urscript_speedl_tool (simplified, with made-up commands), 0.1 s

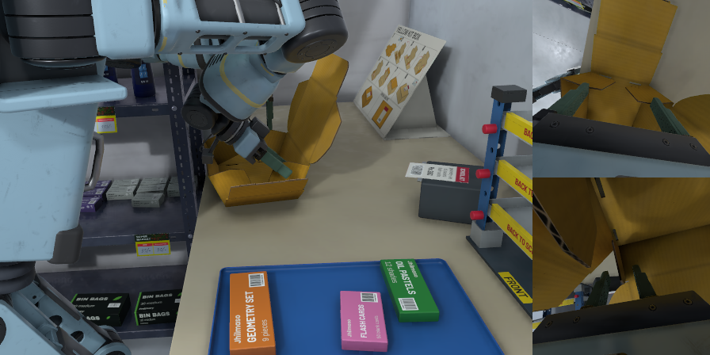R 17 377 921, 71 69 13, -17 -1 99, 40. L -67 354 1141, 0 100 0, 98 0 18, 109. Base. Camera 454, -2 40 92, 100 5 0

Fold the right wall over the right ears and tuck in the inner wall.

right: speedl(in_tool([-0.006, 0.008, -0.134, 0.00, 0.00, 0.00]), a=5)
right: rq_move(162)
left: speedl(in_tool([0.000, -0.007, 0.011, 0.00, 0.00, 0.00]), a=5)
left: rq_move(47)
set_base([0.000, 0.000, 0.00])
